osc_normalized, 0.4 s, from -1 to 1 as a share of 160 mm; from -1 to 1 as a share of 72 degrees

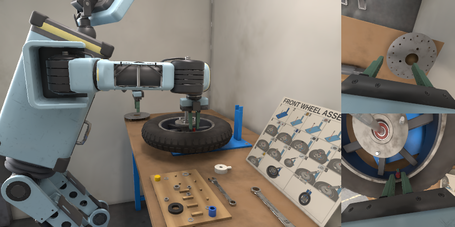R 513 -46 137, 1 0 -100, 99 -10 1, 18. L 354 595 85, -1 6 -100, 1 100 6, 78. Base. Camera 158 -994 449, 25 94 -25, 97 -26 -2

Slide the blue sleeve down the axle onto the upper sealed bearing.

[-0.076, -0.319, 0.115, 0.000, 0.000, 0.000, 0.62, 0.000, 0.000, 0.000, 0.000, 0.000, 0.000, -0.41, 0.000, 0.000, 0.000]
